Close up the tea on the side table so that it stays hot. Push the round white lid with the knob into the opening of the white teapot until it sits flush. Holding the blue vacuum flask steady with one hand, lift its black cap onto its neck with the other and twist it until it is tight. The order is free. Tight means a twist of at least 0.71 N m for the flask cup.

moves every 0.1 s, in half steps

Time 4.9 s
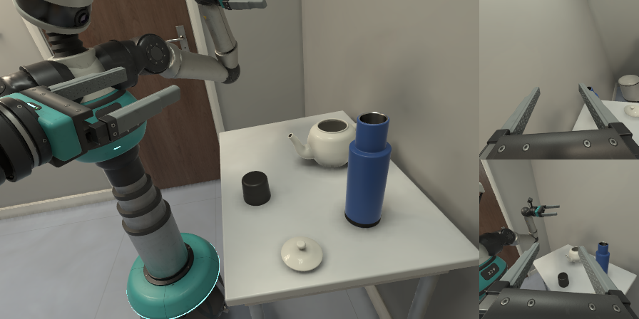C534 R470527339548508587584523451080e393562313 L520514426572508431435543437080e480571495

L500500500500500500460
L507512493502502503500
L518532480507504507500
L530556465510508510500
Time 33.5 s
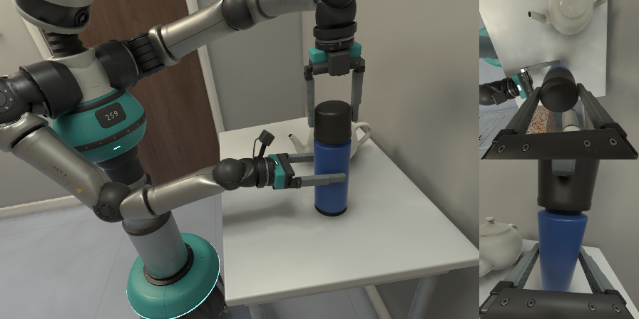C534 R542600381597517516517499401073e416598367 L539573380500600501600500501072e501521435

hold
L501512497500502500500
hold
hold
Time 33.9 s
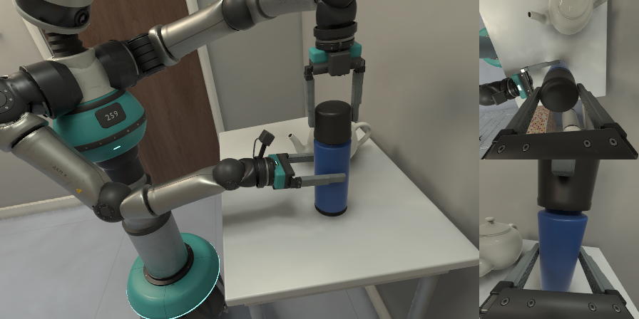C534 R542600381597517516516499401073e416598367 L539573380500600501600500501072e501521434

L502512499500516500500
L502512499500536500500
L502512499500566500500
L501512497500594500500
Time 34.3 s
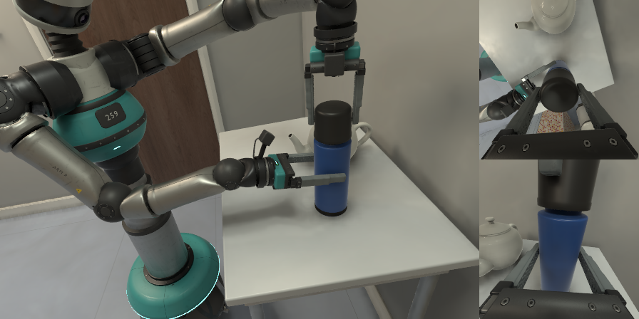C534 R542600381597517516516499401073e416598367 L539573380500600501594501466072e501521434

L501512497500606500500
L502510499500608500500
L502510499500610500500
L502510499500610500500
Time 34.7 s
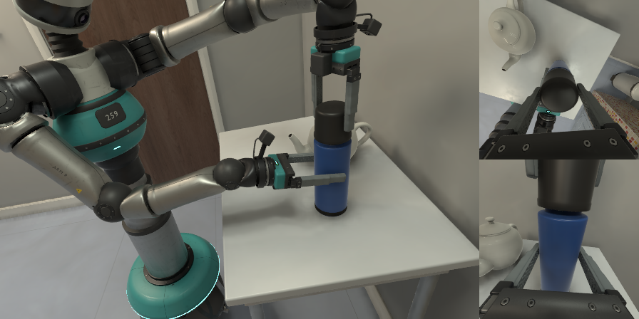C534 R543600381597517516516499401073e416598368 L539573380500600501542501409072e501522434

L501510497500610500500
L501510497500612500500
L501510497500610500500
L502510499498610501500
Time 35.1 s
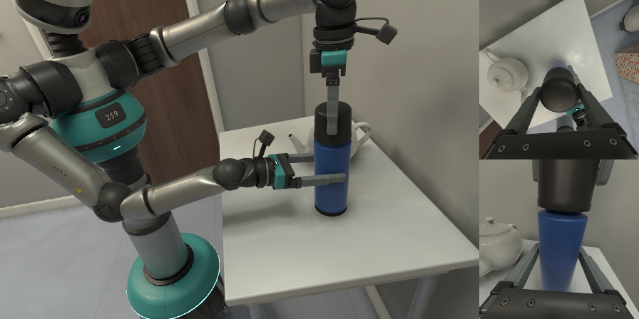C534 R542600381597516516516499401073e416598367 L539573380500600501473501404072e502523434

L502510499498610501500
L501508497500610500500e500500500
L501508497500610500500
L501508497500610500500
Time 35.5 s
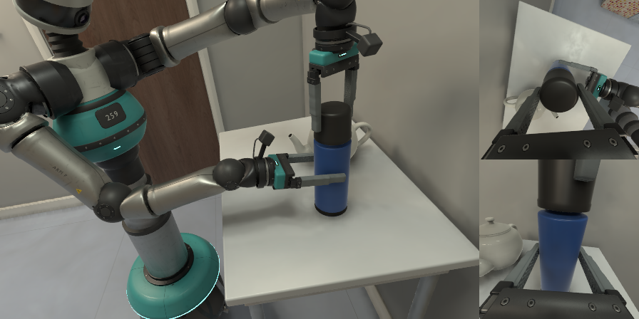C534 R542600381597516516516499401073e416598367 L539574380500600501408500461072e502523435

L501508497498610501500
L501508497500610500500
L501508497500610500500
L501508497500610500500
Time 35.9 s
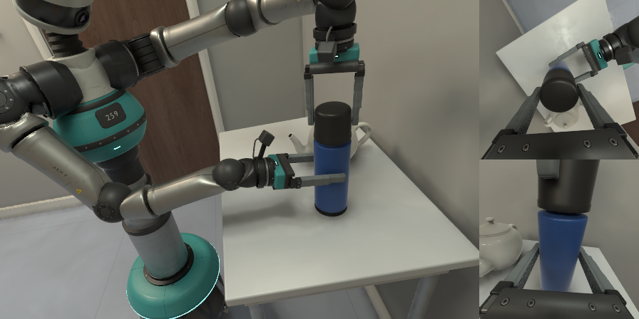C534 R542600381597516516516499401073e416598367 L539574380500600501408500539072e502524435

L501508497498610501500
L501508497500610500500
L501506497500610500500
L501506497500610500500
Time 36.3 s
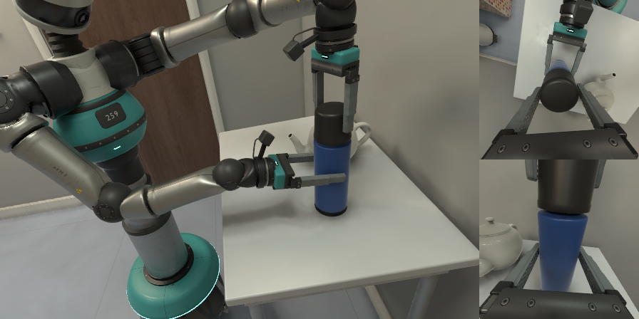C534 R542600381597516516516499401073e416598368 L539574380500600501464499593072e502525435

L501506497500610500500
L499506498500610500500
L499506498500610500500
L502506499500604500500
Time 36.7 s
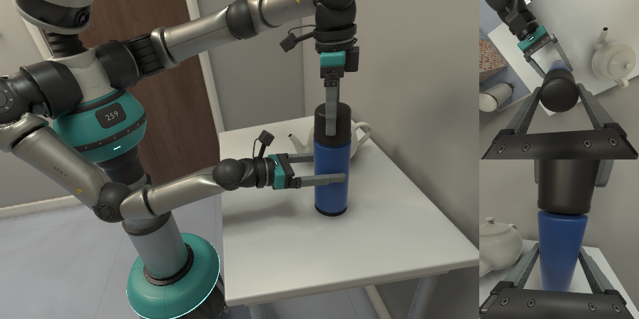C534 R542600381597516516516499401073e416598368 L539574380500600501542500591072e502526435

L502506499501576502500
L501506497500544500510
L499506498500522500500
L500504500
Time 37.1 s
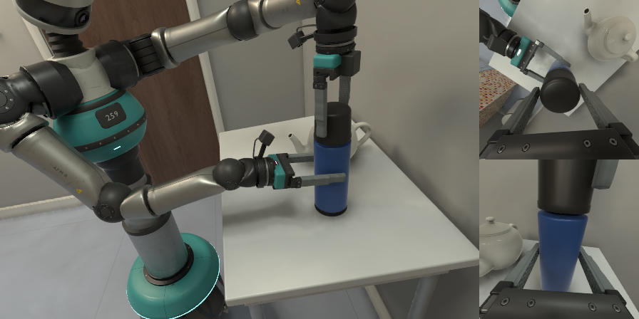C534 R542600381597516516517499401073e416598368 L539575379500600501567500575080e502527435

hold
L500498500500494500500
L500500500500464500500
L500500500500432500500e498492501
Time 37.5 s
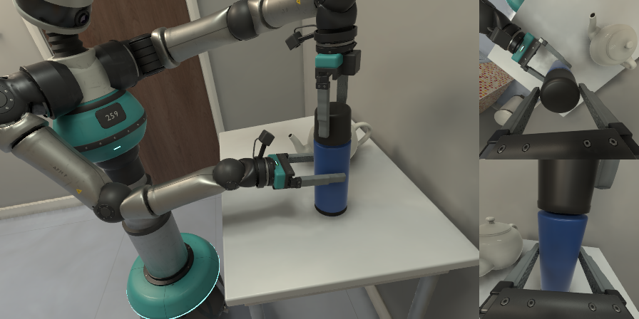C534 R542600381597516516517499401073e416598367 L539575379500600501558500581080e502527434

L500500500500418500500
L500498500500416500500
L500500500500414500500
L500500500500414500500
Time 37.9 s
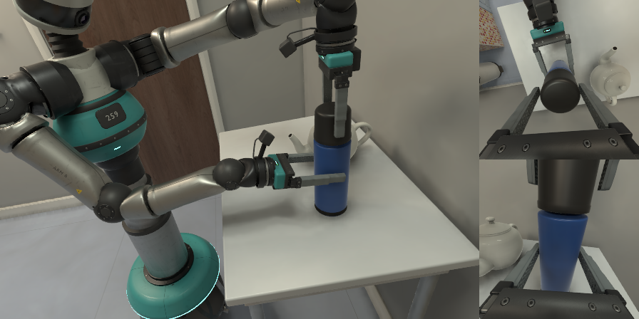C534 R542600381597516516517499401073e416598367 L539575379500600501492499600080e502525435

L500500500500414500500
L500500500500420500500
L500500500500450500500
hold
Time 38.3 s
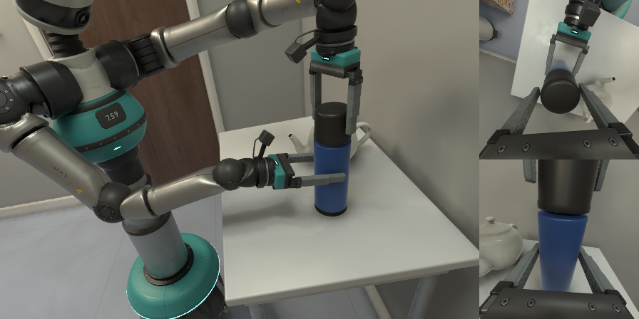C534 R542600381597516516517499401073e416598367 L539575379500600501448499585080e502525434

hold
L500502500500500500460
L500502500500500500460
L501500502500500500460
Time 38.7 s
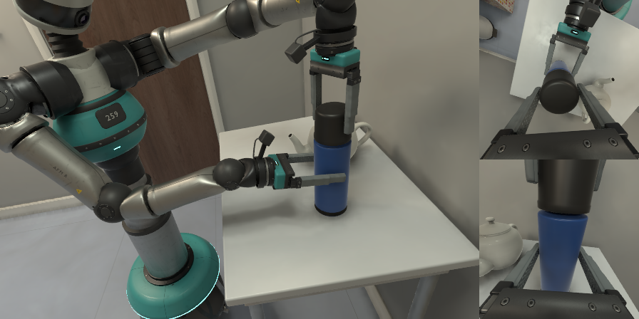C534 R542600381597516516517499401073e416598367 L539575380500600501448499585073e502525435

L502500499500500500460
L502500499500504500490
L502500499500520500490
L502500499500536500490
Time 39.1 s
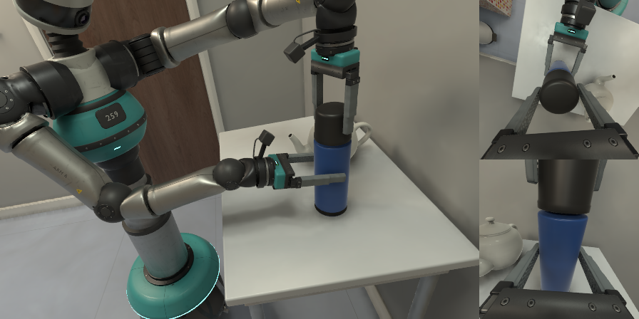C534 R542600381597516516517499401073e416598368 L539575380499600501453499588073e502525435

L502500499500538500500
L502500499500532500500
L502500499500528500500
L502500499500528500500
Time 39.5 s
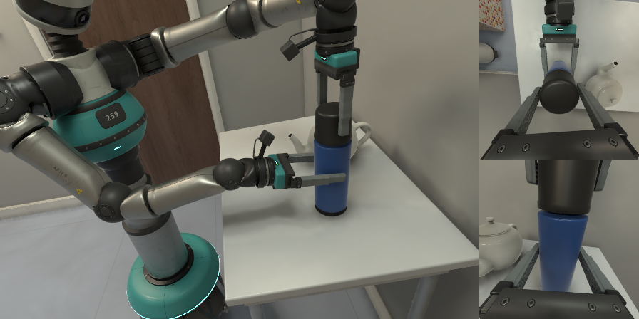C534 R543600381597517516516499401073e416598368 L539575380499600501475499597073e502526434

L502500499500530500500
L502500499500530500500
L502500499500528500500
L502500499500528500500
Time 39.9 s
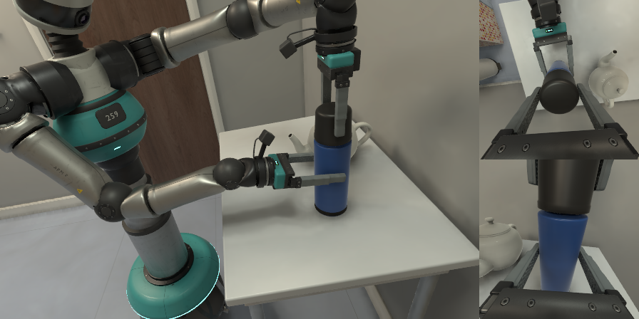C534 R543600381597516516516499401073e416598368 L539575380499600501494499600073e502526434

L502500499500530500500
L501500497500532500500
L501500497500532500500
L501500497500532500500
